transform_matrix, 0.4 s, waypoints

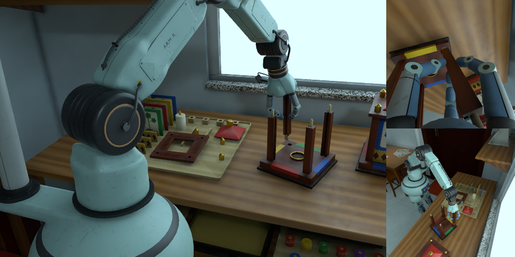R 593 -259 138, 18 -18 -97, 47 -85 24, 20, tips 0 -18 146, 17 9 146, -15 8 145. Base. Camera -539 -408 660, 82 35 -45, 36 -93 -6
matrix: 0.862 0.472 0.183 0.593 0.501 -0.847 -0.177 -0.259 0.071 0.245 -0.967 0.138; gripper: 0.020; thumb: 0.000 -0.018 0.146; index: 0.017 0.009 0.146; middle: -0.015 0.008 0.145
base: 0.000 0.000 0.000

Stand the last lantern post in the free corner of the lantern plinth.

matrix: 0.900 0.406 0.160 0.585 0.432 -0.881 -0.193 -0.273 0.063 0.243 -0.968 0.137; gripper: 0.005; thumb: 0.000 -0.013 0.144; index: 0.010 0.003 0.142; middle: -0.010 0.006 0.143
